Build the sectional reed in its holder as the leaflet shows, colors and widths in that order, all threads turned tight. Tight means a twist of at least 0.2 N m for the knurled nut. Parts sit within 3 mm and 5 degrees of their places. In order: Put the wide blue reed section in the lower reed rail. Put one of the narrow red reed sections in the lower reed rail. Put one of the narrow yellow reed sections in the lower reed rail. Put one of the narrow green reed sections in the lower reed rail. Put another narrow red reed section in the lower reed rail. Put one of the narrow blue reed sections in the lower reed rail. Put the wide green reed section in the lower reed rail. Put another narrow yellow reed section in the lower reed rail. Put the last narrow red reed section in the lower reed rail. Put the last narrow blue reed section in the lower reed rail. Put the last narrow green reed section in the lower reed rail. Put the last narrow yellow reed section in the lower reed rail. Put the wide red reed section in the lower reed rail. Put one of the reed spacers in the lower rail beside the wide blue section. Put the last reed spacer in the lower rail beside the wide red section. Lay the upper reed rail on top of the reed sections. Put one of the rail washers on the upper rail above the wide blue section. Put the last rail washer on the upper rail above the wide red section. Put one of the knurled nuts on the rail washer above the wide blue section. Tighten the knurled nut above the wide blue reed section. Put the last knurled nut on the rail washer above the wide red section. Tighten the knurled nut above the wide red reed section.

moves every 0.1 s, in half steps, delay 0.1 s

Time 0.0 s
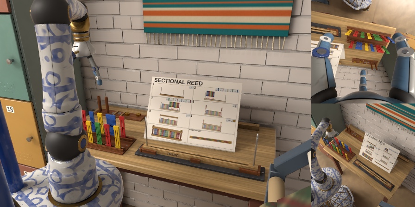C524 R428581507500600501426499567142t500418647i571541647m429541647e435514426

hold
R503500507t500506500i495497500m505497500
R509500516t500512500i490494500m510494500
R519500531t500511500i490494500m510494500
R526500548t500509499i491495499m509495499
R524500548t500506500i491495500m509495500
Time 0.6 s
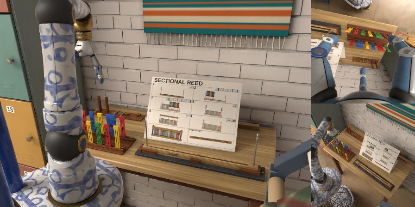C524 R431581512500600501426499567124t500430647i561535647m440535647e436514429

R518500536t500505500i490495500m510495500
R511500519t500506500i490494500m510494500
Rt500507500i490494500m510494500
Rt500508500i490494500m510494500
Rt500508500i490494500m510494500
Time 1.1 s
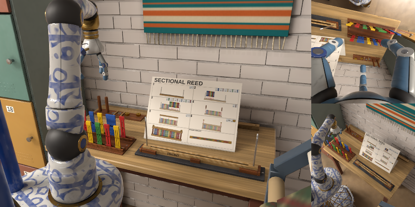C524 R434581519500600501426499568096t500440647i546527647m454527647e439517438

Rt500508500i490494500m510494500
R500494500t500508500i490494500m510494500
R500480500t500509500i489494500m511494500e500482500
R500464500t500510500i489494500m511494500e500464500
R500454500t500512500i495497500m505497500e500456500
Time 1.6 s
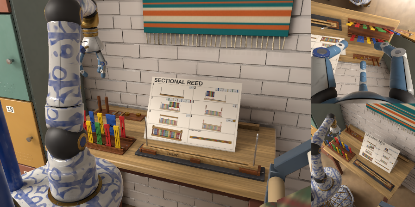C524 R434577519500600501426499567064t500453647i531518647m469518647e439515437

R500450500t500512500i495497500m505497500e500458500
R499454498t500512500e500458500
R499458498t500502499i494497498m506497498e500458500
R500468500t500509497i486492495m514492495e500458500
R501482502t500503500i501500500m499500500e500470500
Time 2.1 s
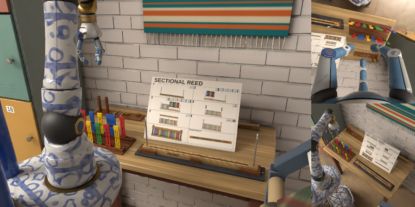C524 R434565519500600501426499567042t500467646i523514646m477514646e439503437

Rt500507499i495497499m505497499
Rt500500501i507504502m493504502
Rt500499501
hold
hold
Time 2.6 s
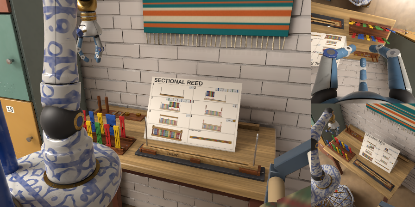C524 R434564519500600501426499568039t500471646i523513646m477513646e439499437

R503504501500502500500
R507516506499510498500
R511534515498524496500
R517554523498538495500e518512534
R521572528497548493500e528518542
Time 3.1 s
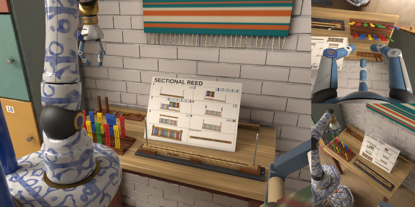C524 R436569521502600500436501577042t500471647i525514646m475514646e439500440

R525586530499556494500e533524549
R523596531502562495500e536528550
R520600530503566497500e540532550
R516600526504566498500e544536548
R510594522506564499500e545536541
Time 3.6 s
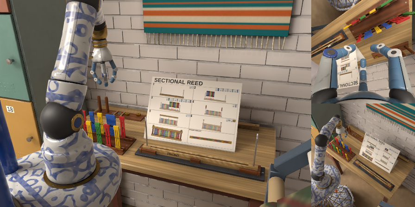C524 R442595530505600496488504599042t500471647i525514646m475514646e449508453

R504584518507558501500e544534533
R500570515506550504500e538530527
R497552512507540506500e532524518
R496534506504528505500e524518509
R498518501503514503500e512510503
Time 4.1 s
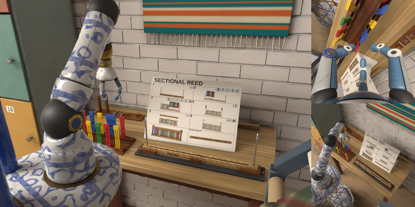C524 R443615534501600499535501594042t500471647i525514646m475514646e460517463

R498506501
hold
R500498500500500500500
hold
R500502500
R502512499
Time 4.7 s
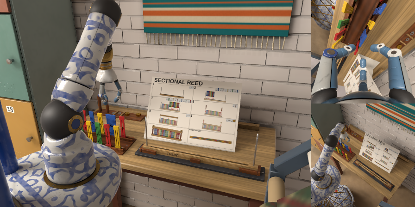C524 R442616534500600500539500592042t500471647i525514646m475514646e462518463

R502526499
R500544500
R497554499
R498542501
R500526500
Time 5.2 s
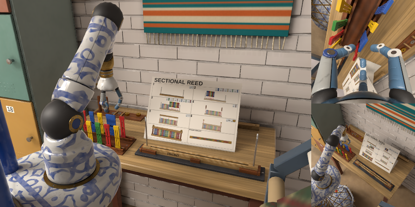C524 R442626534500600500539500592042t500471647i525514646m475514646e462521467

R501512497
hold
hold
R501504502t500501500
R502512504501500502500t500505500i497498501m503498501
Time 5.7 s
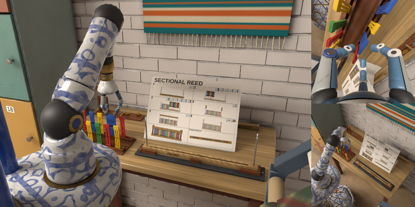C524 R442629534500600500539500592042t500471647i525514646m475514646e462523468

R500522504t500505500
R502528504t500505500i496498500m504498500
R501524502t500505500i495497500m505497500
R500516500t500505500i495497500m505497500
R499508498t500505500i495497500m505497500
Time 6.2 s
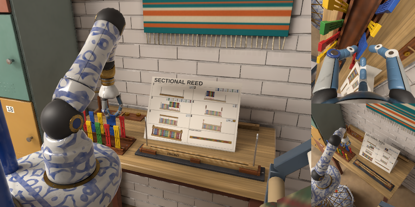C524 R443635535499600500539500592030t500478647i520512647m480512647e463526471

Rt500505500i495497500m505497500
Rt500505500i495497500m505497500
Rt500505500i495497500m505497500
Rt500505500i495497500m505497500
Rt500503500i495497500m505497500
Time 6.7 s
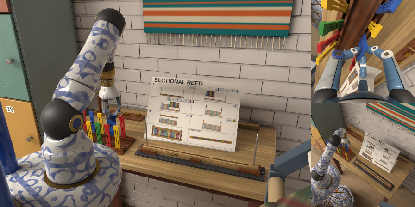C524 R442636535499600500539500592014t500485647i513508647m487508647e463526471

Rt500500499i499499499m506497499
Rm506496499
Rt500500499m506496499
Rt500509496i490494495m508494495
Rt500517492i481489489m516490488
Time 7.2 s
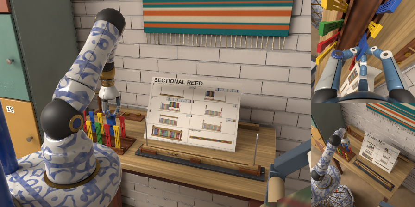C524 R442636535499600500539500592010t500484647i511507646m492505648e463526471

Rt500522488i476486484m521486482
Ri481487486
Rm519486484
R500498500t500520489m518485484
R500486500i483486487
R501468502
R500442500
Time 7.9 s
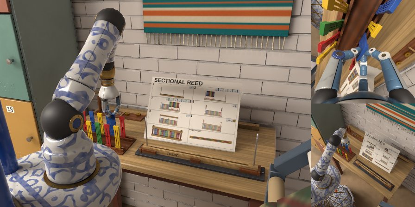C524 R442634535499600500539500592003t500487646i506505645m495505646e463526471

R500418500e501470469
R504402498i484485487m517484485
R513398499
R532406492498500501500
R556420488
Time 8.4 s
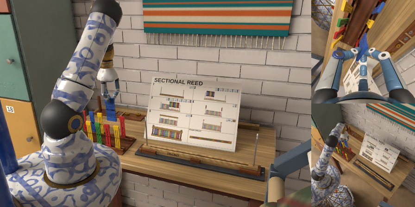C524 R444612535499600501538499592003t500486646i506505645m494504646e462517462

R580446483
R596474479
R601494472i485484487m516484485
R601506465
R594520455498500501500e536502468
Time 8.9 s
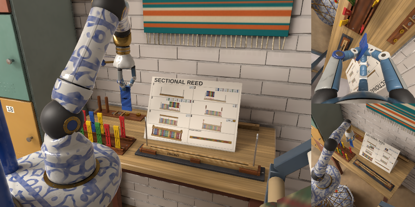C524 R466600530499600500538500592003t500486646i506504645m494504646e467513452

R585532446e535502466
R572540436498500501500e528498465
R558548430i486484487m515483486
R549554425496500500500
R544558423
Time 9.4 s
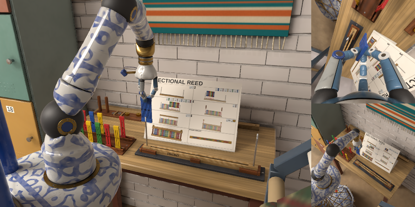C524 R487609514498600499538501592003t500486647i506504645m494504646e475512442

R537558431498500501500
R531556442498500501500
R517546466
R506532489t500521488i487483488m514483487
R499516498
